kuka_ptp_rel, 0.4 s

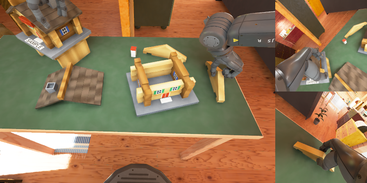R joints 124 37 -128 97 -95 95 -36, 526 -311 44, 0 0 -100, -1 -100 0, 18, tips 16 32 123, 24 64 125, 6 64 124, -10 40 64, -21 39 58. L joints 129 56 -95 97 93 -73 26, 559 258 249, 0 0 -100, -96 29 0, 54, tips 15 -12 125, 24 -81 126, 7 -81 126, -10 -41 66, -21 -39 60. Torso joints 172. Base. Camera 162 2 459, 55 1 -83, 2 -100 0

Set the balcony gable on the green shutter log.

R: PTP_REL {A1 3.50, A2 -0.31, A3 0.10, A4 0.20, A5 3.29, A6 2.40, A7 -0.14}
R: GRIP(2.1)
R: SET_thumb({thumb_x 0.7, thumb_y 8.9, thumb_z -5.5})
R: SET_index({index_x -1.4, index_y -6.3, index_z -2.2})
R: SET_middle({middle_x 0.5, middle_y -6.3, middle_z -1.6})
R: SET_ring({ring_x 0.1, ring_y -0.1, ring_z -3.3})
R: SET_little({little_x -0.1, little_y 1.0, little_z -1.2})
L: PTP_REL {A1 0.04, A2 0.03, A3 0.01, A4 0.06, A5 0.00, A6 -0.03, A7 0.02}
L: GRIP(53.6)
